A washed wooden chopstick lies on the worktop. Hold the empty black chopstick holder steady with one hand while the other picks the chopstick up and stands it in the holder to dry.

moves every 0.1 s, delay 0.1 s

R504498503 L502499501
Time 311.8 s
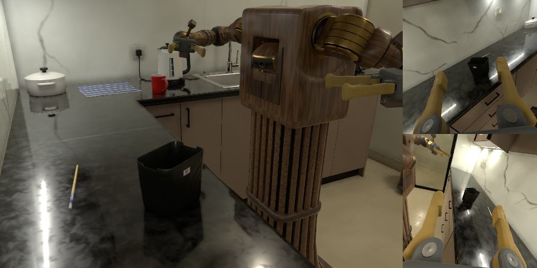C521 R490535546515508401402487484100e527532665 L568536411401507509509503600100e678549461

R506498503 L502501500
R506503503e483493495 L502506500e496502482
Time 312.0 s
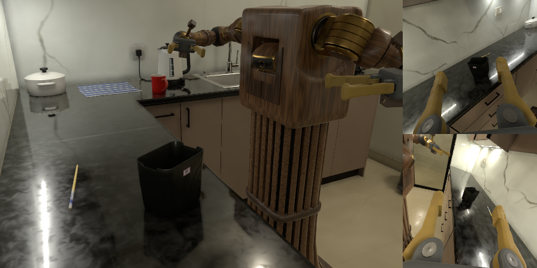C521 R490535546514509401402486485100e527532665 L568536411401508509509503600100e678549461

R504511503e483500495 L502514500e496510482
R504519503e482508495 L502521500e496517482
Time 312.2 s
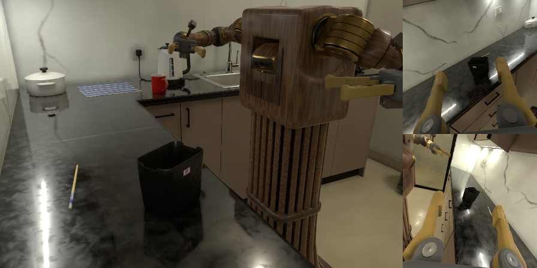C521 R490536546514508401402486485100e527532665 L568537411401508509509503600100e678550461

R503526502e482513495 L502528500e496521483
R504530502e483514495 L502531500e496523483
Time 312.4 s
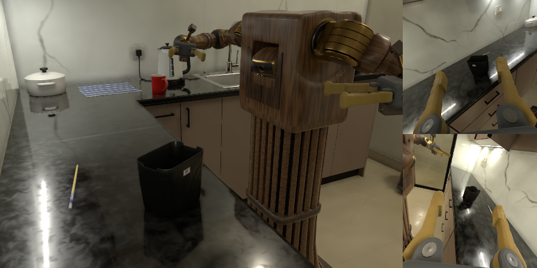C521 R490539546514508401402486485100e527535665 L568540411401508509509503600100e678553461

R504528502e483514495 L502530500e496523483
R504526503e484514495 L502527500e496522483
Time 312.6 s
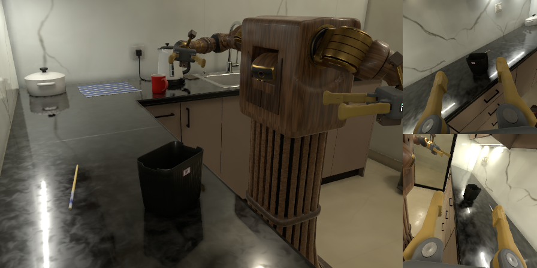C521 R490546546514508401402487485100e527539665 L568547411401507509509503600100e678558461

R504523503e484513495 L502524501e496520483
R504521503e484512495 L502523501e497519483
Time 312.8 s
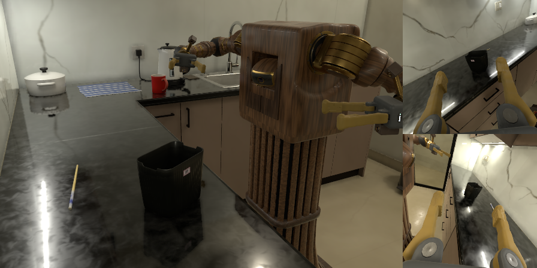C521 R490550546514508401402487485100e527544665 L568552411401507509509503600100e678562461

R504522503e484513495 L502523501e497520482
R504524503e484515495 L502526500e497522482
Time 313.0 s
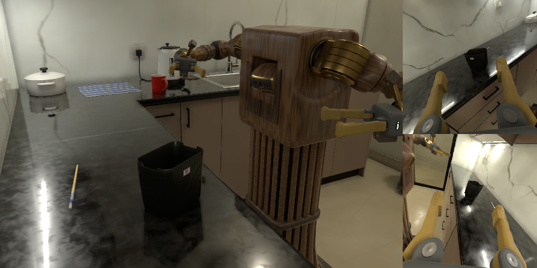C521 R490554546514508401402487485100e527548665 L568555411401507509509503600100e678566461

R503526503e484517495 L502527500e496524483
R503524502e484516495 L502526500e496522483
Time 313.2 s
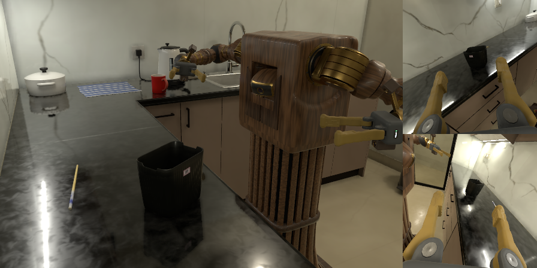C521 R490559546514508401402487485100e527552665 L568560411401507509509503600100e678571461

R503523502e484514495 L502525500e496521483
R504522503e485513496 L502524500e497520483
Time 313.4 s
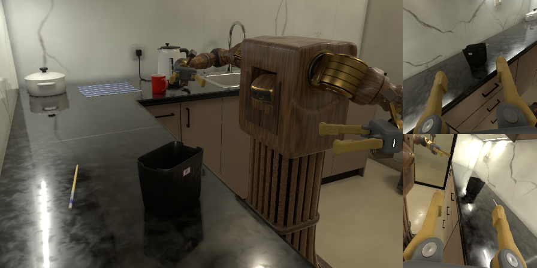C521 R490564546514508401402486485100e527557665 L568565411401507509509503600100e678576461

R504522503e485515496 L502524500e497521483
R504519503e485516496 L502521500e497521482
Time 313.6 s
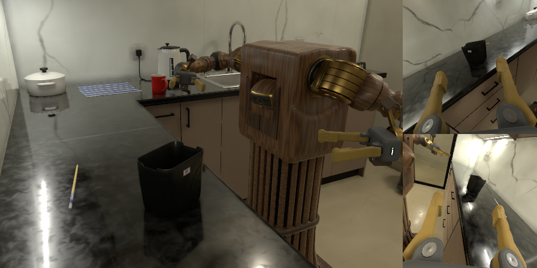C521 R490568546514508401402487485100e527561665 L568569411401507509509503600100e678580461

R503513502e485511495 L502515501e497515482
hold
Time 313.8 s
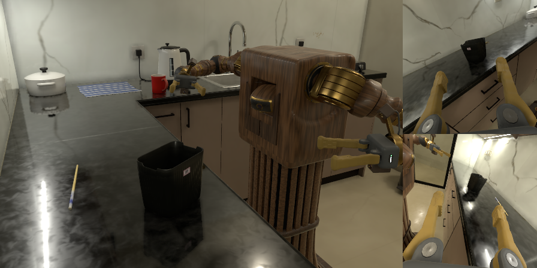C521 R490571546514508401402487485100e527565665 L568572411401508509509503600100e678584461

hold
hold
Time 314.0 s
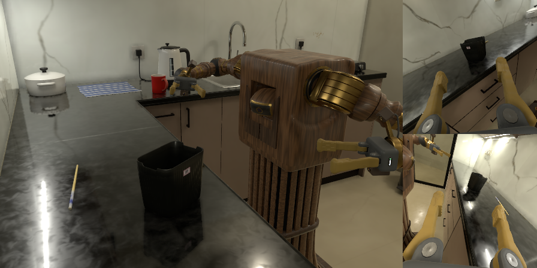C521 R490572546514508401402487485100e527568665 L568574411401508509509503600100e678587461

R503498490499501497500
R502497477499504495500
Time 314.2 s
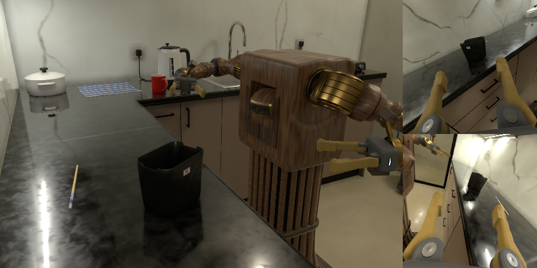C521 R490572545514508401402487485100e526568665 L568574411401508509509503600100e678587461

R499495461500507493500
R496496452503510492500e437442467
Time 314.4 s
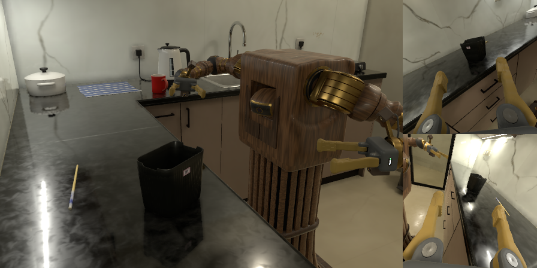C521 R490572540513506401401490487100e523566664 L569574411401508509509503600100e678587461

R496498453505510493500e439452460
R499499459505509494500
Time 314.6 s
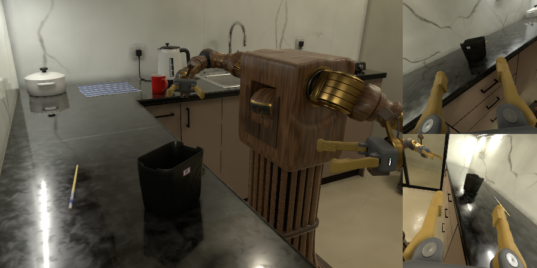C521 R489571534509506401401493491100e514557660 L569574411401508509509503600100e678587461

R501498465504507495500
R502497468503506495500
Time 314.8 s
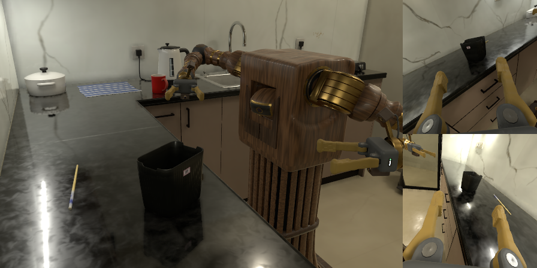C521 R488571526504509401400497496100e506551654 L569574411401508509509503600100e678587461

R501496465503507495500
R499495459503509495500
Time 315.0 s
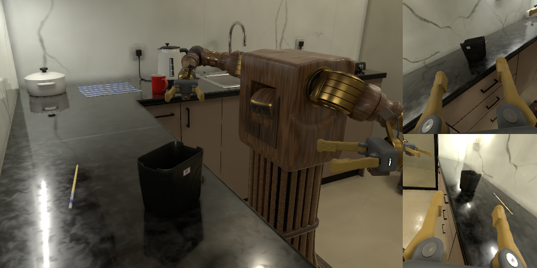C521 R489571520500512401400500499100e501552650 L569574411401508509509503600100e678587461

R497493453504511495460
R496491445505513494460
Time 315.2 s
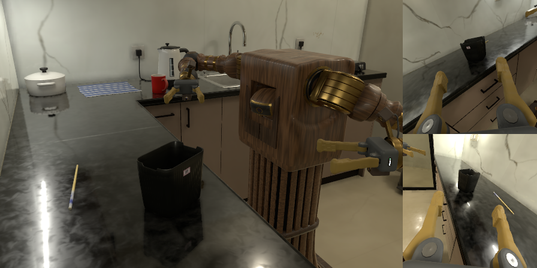C521 R488570512496515401400503505100e496558645 L569574411401508509509503600100e678587461

R496489438506515494460
R496489434508516494460
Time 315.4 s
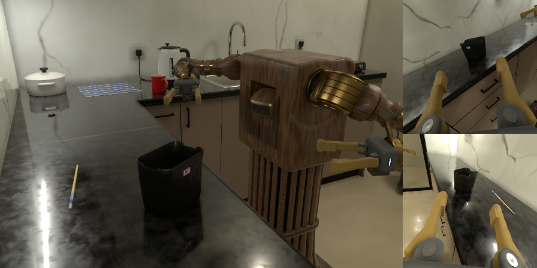C521 R487569503489519402401506512079e488563635 L568574411401508509509503600100e678587461

R497490432509516495471
R497491432511516495500
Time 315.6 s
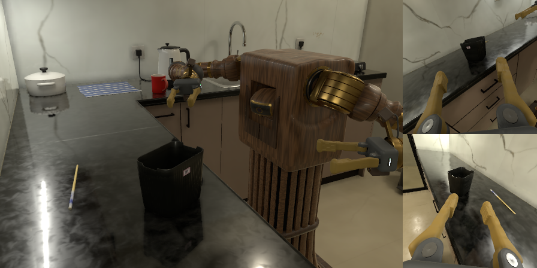C521 R486567491481524405403509521042e481565621 L568574411401508509509503600100e678587461

R497493432512515495500
R496495431514514494500
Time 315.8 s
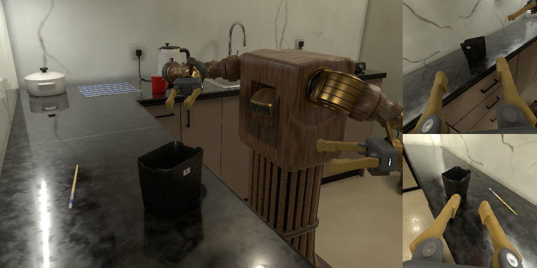C521 R485566483476529407405510528040e476563604 L568574411401508509509503600100e678587461

R496496431515514494500
R496500433517513493500
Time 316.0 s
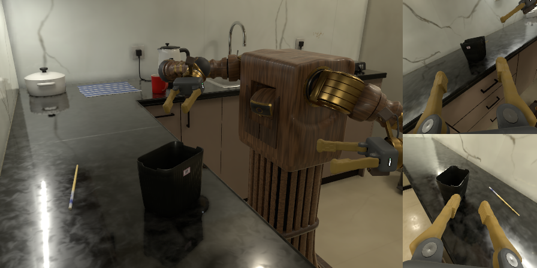C521 R484566471470536412407511536040e474558588 L568574411401508509509503600100e678587461

R496503436518512492500
R496506445518510492500
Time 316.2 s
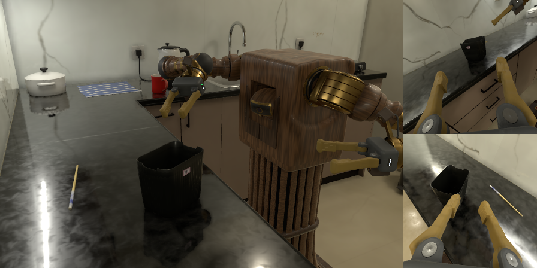C521 R483566457464549420412510546040e476552573 L568574411401508509509503600100e678587461

R497507454518508492500
R498508466515505493500
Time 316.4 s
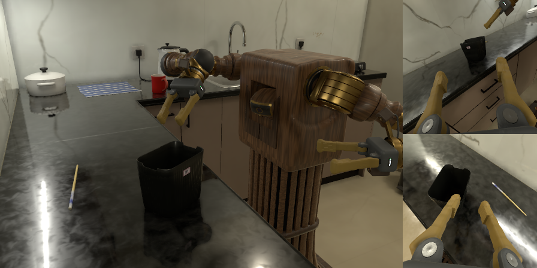C521 R482567447463559428415509552040e481547560 L569574411401508509509503600100e678587461

R498507475512503494500
R499505486508502496500
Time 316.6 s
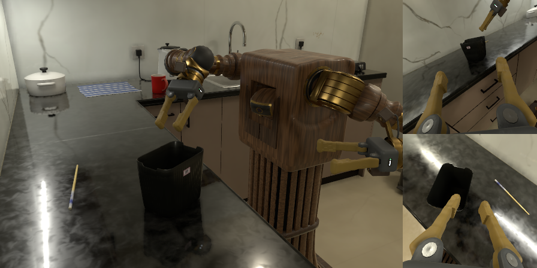C521 R482568442463565434417508555040e485544551 L569574411401508509509503600100e678587461

hold
hold
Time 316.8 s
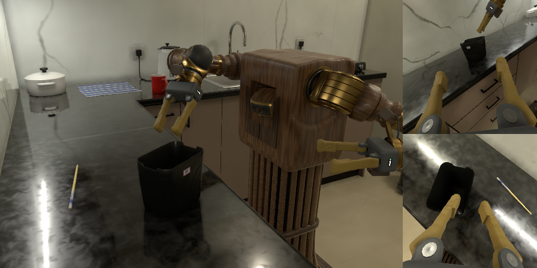C521 R482570439464570439418507556040e488543547 L568574411401508509509503600100e678587461

hold
hold
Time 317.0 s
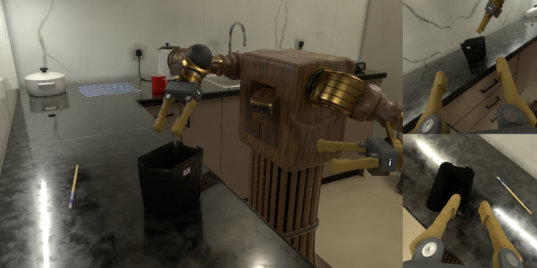C521 R481570439464571439418507557040e489543546 L569574411401508509509503600100e678587461

hold
hold
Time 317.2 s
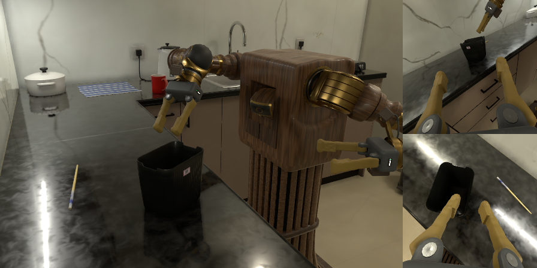C521 R481570439464571439418507557040e489543546 L568574411401508509509503600100e678587461

R502498501
hold
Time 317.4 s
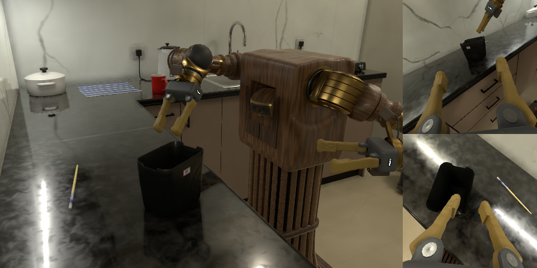C521 R481570439464571439418507557040e489543546 L568574411401508509509503600100e678587461

hold
hold
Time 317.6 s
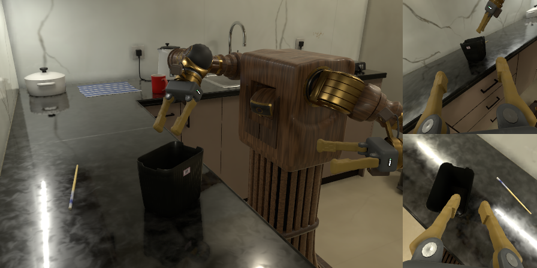C521 R481570439464571439418507557040e489543546 L568574411401508509509503600100e678587461

R501510497
R499520493
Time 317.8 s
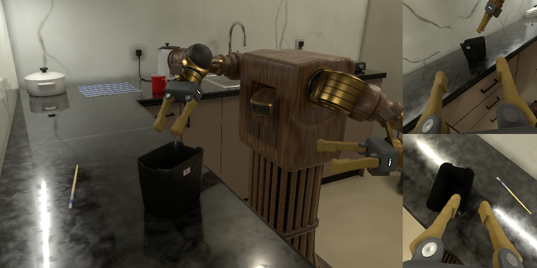C521 R481570439464571439418507557040e489543546 L568574411401508509509503600100e678587461

R497528490
R495528490
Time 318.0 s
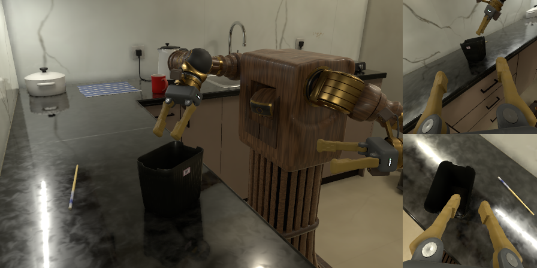C521 R481574437464571439418507556040e489544545 L569574411401508509509503600100e678587461

R496524491
R497519493
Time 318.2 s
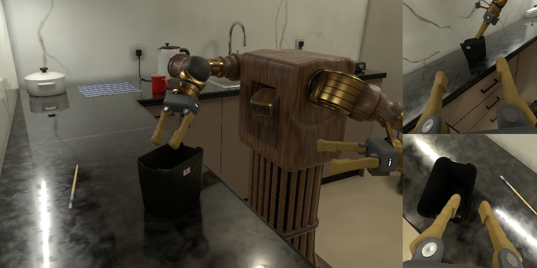C521 R480577435464571439418507556040e490547544 L568574411401508509509503600100e678587461

R499512496
hold
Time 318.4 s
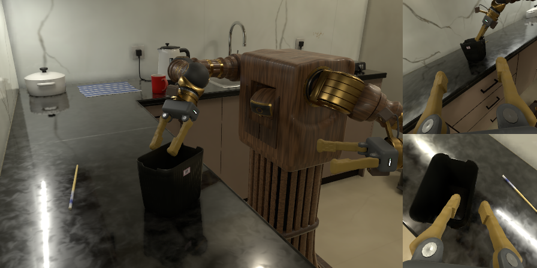C521 R479581434464571439418507556040e490549542 L568574411401508509509503600100e678587461

hold
R502500502500500500460
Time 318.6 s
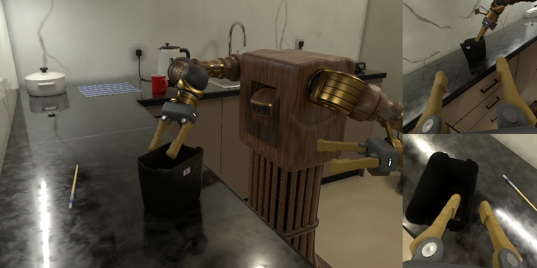C521 R479583433464571439418507556040e491549542 L568574411401508509509503600100e678587461

hold
hold
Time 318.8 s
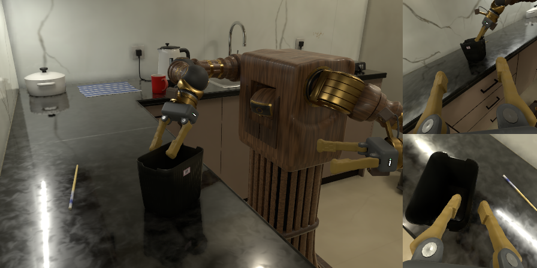C521 R479583433464571439418507556037e491550542 L569574411401508509509503600100e678587461

R502499501
hold
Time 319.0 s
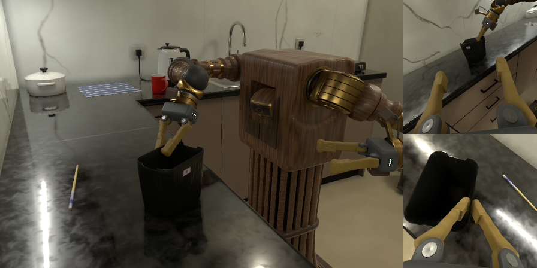C521 R479583433464571439418507557002e490550542 L568574411401508509509503600100e678587461

hold
hold
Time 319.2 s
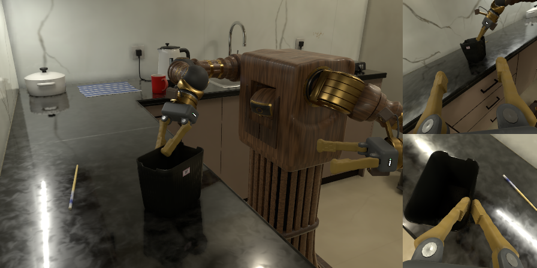C521 R479583433464571439418507557002e491550542 L568574411401508509509503600100e678587461

hold
Le499488483
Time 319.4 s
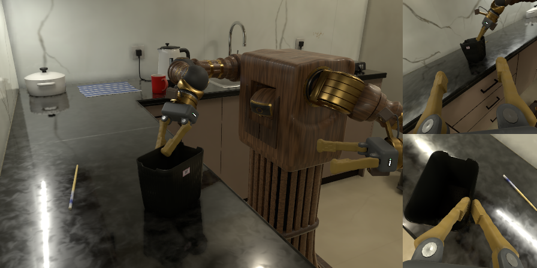C521 R479583433464571439418507557002e491550542 L568574411401508509509503600100e678587461

Le502478482
Le505467481
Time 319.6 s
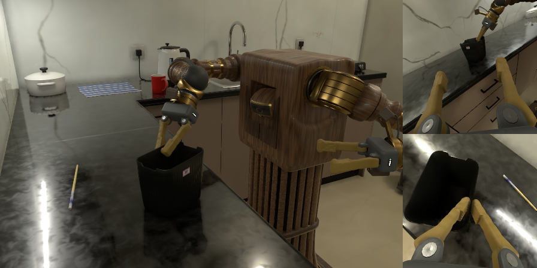C521 R479583433464571439418507557002e491549542 L568574411401507509509503600100e678586461

Re502509496 Le506462480
Le504461479
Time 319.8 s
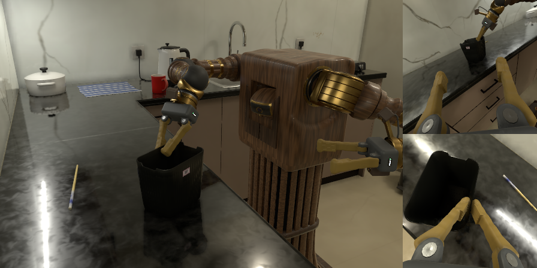C521 R479583433464571439418507557002e491549542 L568574411401508509509503600100e679582460

R502499503 L499498498500500501480e500465475
R501495506 L490493492503502503500e492477463
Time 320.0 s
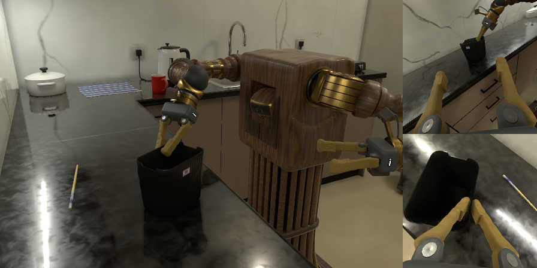C521 R479583433464571439418507557002e491550542 L568574411401508509509503600100e681576460

R499492510 L479489484506503505500
R496492518 L466485476509505506500
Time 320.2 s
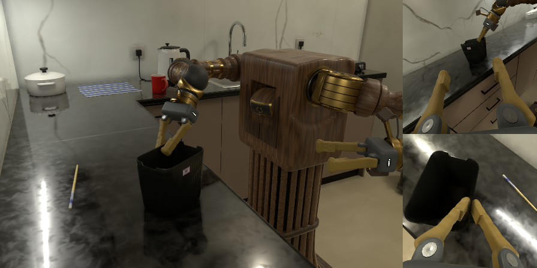C521 R479582434464571439418507557002e490550542 L567573410401506510510501599080e682571458

R493495526 L456484470511505506500
R490497535 L448485468512504505500
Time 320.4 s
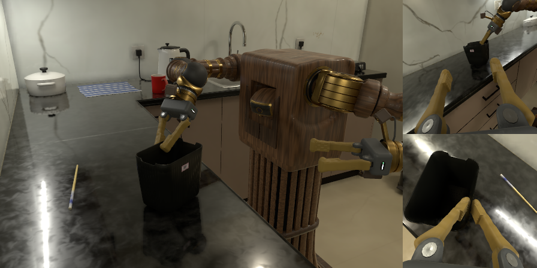C521 R478581437464571439418507557002e489549544 L561570405401502513513496599080e679571450

R487498541 L442487468513503503500
R485499548 L438491469513501501500
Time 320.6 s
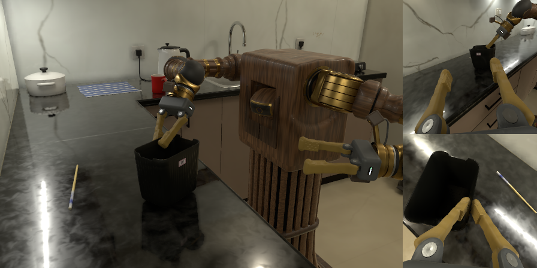C521 R476581443464571439418507557002e486549549 L551568400401498516516490598080e673571439

R483500554 L436495471512500499500
R482500558e481511551 L435500474511498497500
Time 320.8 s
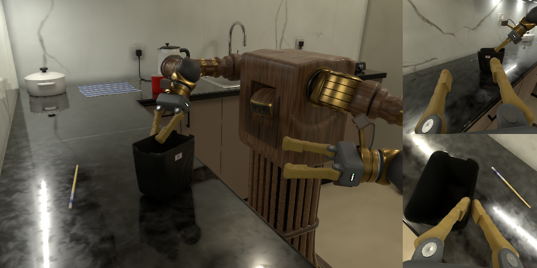C521 R473580450464570439418507556002e482549556 L541567394402496517518482597080e665570428

R482500560 L434503478510497495500
R482500560 L434506481509497494500
